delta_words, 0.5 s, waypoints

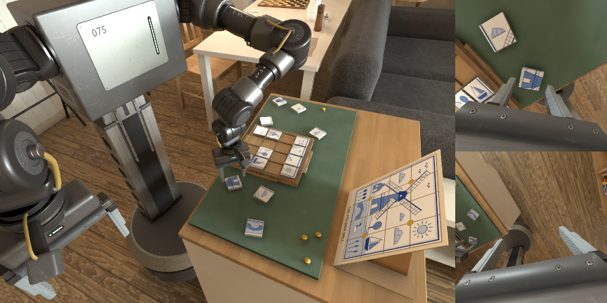R -239 371 168, 0 100 0, -66 0 -75, 110. L -28 660 565, 0 100 1, -96 0 -27, 62. Base. Camera 724, -5 70 72, 100 7 0

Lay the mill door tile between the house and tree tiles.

L right 1 down 33 B500500500
